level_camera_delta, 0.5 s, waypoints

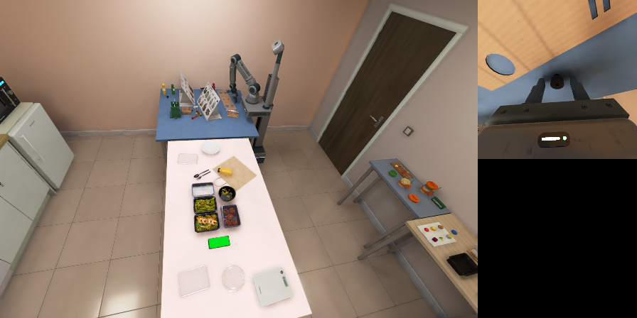R 148 1407 2435, 31 95 -4, 13 0 99, 51. Base. Camera 1430, 9 72 69, 99 -13 0

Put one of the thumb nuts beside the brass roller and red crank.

R500501500500498499465 B500500500
